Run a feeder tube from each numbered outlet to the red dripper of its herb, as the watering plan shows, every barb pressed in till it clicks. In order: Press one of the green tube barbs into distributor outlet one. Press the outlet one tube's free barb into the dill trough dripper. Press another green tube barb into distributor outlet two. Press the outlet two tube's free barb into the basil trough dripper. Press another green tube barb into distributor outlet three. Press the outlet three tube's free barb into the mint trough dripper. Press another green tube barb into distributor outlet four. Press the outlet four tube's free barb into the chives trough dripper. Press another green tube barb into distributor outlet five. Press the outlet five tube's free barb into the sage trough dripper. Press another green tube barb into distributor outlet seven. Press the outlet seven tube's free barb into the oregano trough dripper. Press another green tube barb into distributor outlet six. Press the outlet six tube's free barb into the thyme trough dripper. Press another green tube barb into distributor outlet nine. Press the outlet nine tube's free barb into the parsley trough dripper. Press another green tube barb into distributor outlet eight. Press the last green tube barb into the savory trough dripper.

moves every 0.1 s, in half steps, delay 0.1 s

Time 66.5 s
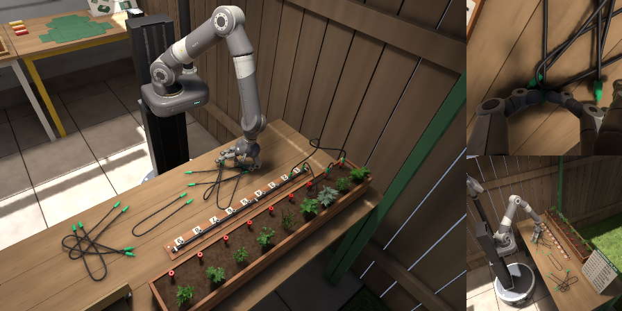C545 R523758493492600503406491533005t500484658i530622659m500512661r470621660e500606535

R498468500t500506497i500495505m500490495r500497502
R500478500r500496503
Rt500507496i500494505m500489494
R500500500i500497502m500488493r500495504
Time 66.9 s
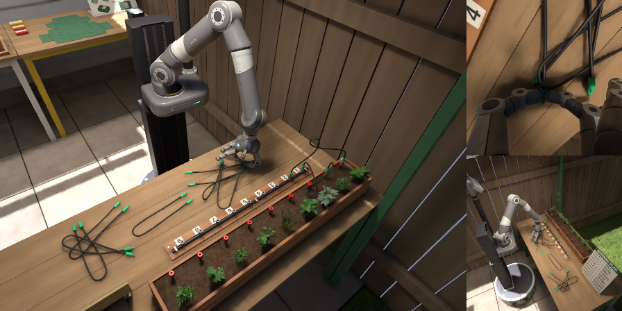C545 R523753493492600503406491533005t500483659i530618663m500512661r470618663e498603537

Rt500508496i500499500r500494504
Rt500508495i500498501m500487492
Rt500509495i500495503m500486492r500496502
Ri500494504m500485491r500497502
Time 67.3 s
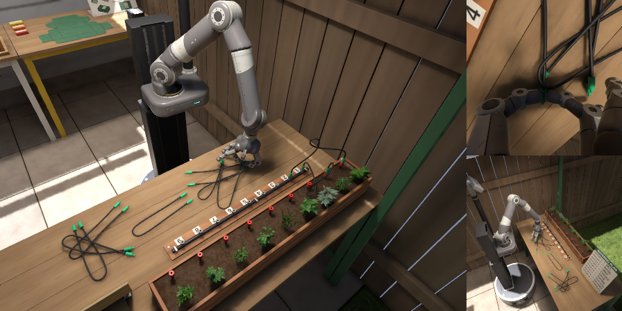C545 R523753493492600503406491533005t500483659i530614665m500512661r470611667e498603537

hold
Rt500510494i500496503m500484490r500497502
hold
Rt500511493i500497502m500483489r500497502
